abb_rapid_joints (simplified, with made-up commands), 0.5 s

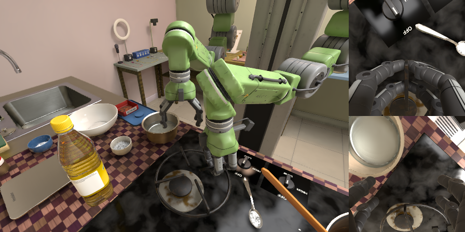R joints -13 -23 81 60 107 162 -13, 458 -111 118, 1 0 -100, -69 72 -1, 95, tips 19 -55 147, 18 55 147, -18 56 147, -18 -55 147. L joints -18 -1 64 44 118 148 14, 506 67 66, -8 6 -100, 55 84 1, 0, tips 18 6 146, 18 -9 146, -18 -5 145, -18 5 146. Torso joints 801. Base. Camera 797 192 444, -59 -58 -56, -67 74 -5
T_ROB_R: MoveAbsJ [-13.2,-22.6,81.0,59.8,107.5,161.8,-13.2], v10, fine, tool0;
T_ROB_R: g_MoveTo 94.9;
T_ROB_R: Set_thumb [18.9,-55.5,146.8];
T_ROB_R: Set_index [18.4,55.5,146.8];
T_ROB_R: Set_middle [-18.4,55.7,146.6];
T_ROB_R: Set_ring [-18.4,-55.5,146.6];
T_ROB_L: MoveAbsJ [-18.0,-0.7,64.2,43.9,118.1,147.7,14.4], v10, fine, tool0;
T_ROB_L: g_MoveTo 0.0;
T_ROB_L: Set_thumb [18.1,6.4,146.1];
T_ROB_L: Set_index [18.4,-9.0,145.9];
T_ROB_L: Set_middle [-18.4,-4.9,144.8];
T_ROB_L: Set_ring [-18.4,4.5,145.7];
Set_torso [801.1];
Set_base [0.0,0.0,0.0];

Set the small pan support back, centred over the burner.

T_ROB_R: MoveAbsJ [-12.6,-24.5,82.5,60.3,105.8,163.7,-11.0], v20, fine, tool0;
T_ROB_R: g_MoveTo 95.4;
T_ROB_R: Set_thumb [18.8,-55.7,146.7];
T_ROB_R: Set_index [18.4,55.8,146.8];
T_ROB_R: Set_middle [-18.4,55.6,146.5];
T_ROB_R: Set_ring [-18.4,-55.8,146.6];
T_ROB_L: MoveAbsJ [-19.6,8.3,48.1,46.5,127.2,136.2,24.9], v150, fine, tool0;
T_ROB_L: Set_thumb [18.4,-16.8,132.5];
T_ROB_L: Set_index [20.4,24.0,125.9];
T_ROB_L: Set_middle [-18.4,24.3,125.6];
T_ROB_L: Set_ring [-18.4,-25.7,124.9];
Set_base [-0.1,-0.1,0.0];
